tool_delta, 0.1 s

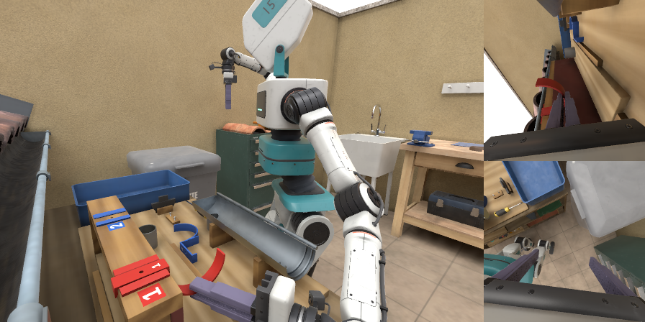R -73 16 1284, 0 100 0, -9 0 100, 128. L -73 324 357, -90 0 43, 0 100 -1, 5. Base. Camera 438, 0 24 97, 100 -1 0

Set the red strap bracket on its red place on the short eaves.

R500500500 L500500500500500500517 B500500500
